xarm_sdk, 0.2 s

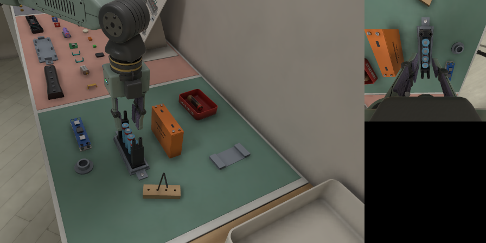R 651 16 103, -2 1 -100, -100 0 2, 33. Base. Camera 499 -463 551, 40 63 -66, 88 -47 9
arm.set_servo_cartesian([651.0, 15.8, 103.3, 179.0, 0.7, -89.8])
arm.set_gripper_position(234)
base.move(0.0, 0.0, 0.0)

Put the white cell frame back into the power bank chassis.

arm.set_servo_cartesian([644.3, 23.3, 131.3, 178.9, 0.7, -89.7])
arm.set_gripper_position(323)
base.move(-0.2, 0.0, 0.0)
